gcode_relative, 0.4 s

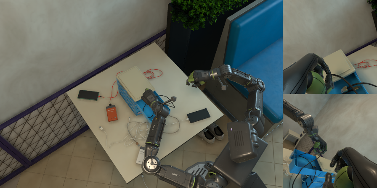R 461 -215 333, 42 40 -81, 59 56 58, 8, tips 18 31 106, 18 64 107, 6 43 74, -10 40 66, -21 39 59. L 627 -43 266, 35 -31 -89, -88 21 -42, 0, tips 18 -45 106, 18 -59 108, 7 -45 63, -10 -43 56, -22 -42 51. Base. Camera 83 658 1812, 33 -38 -86, -78 -63 -2

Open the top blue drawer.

T1 G91 G1 X-0.7 Y0.5 Z0.4
T2 G91 G1 X17.2 Y-2.6 Z-30.1 A2.7 B-10.1 C1.7 S0.0
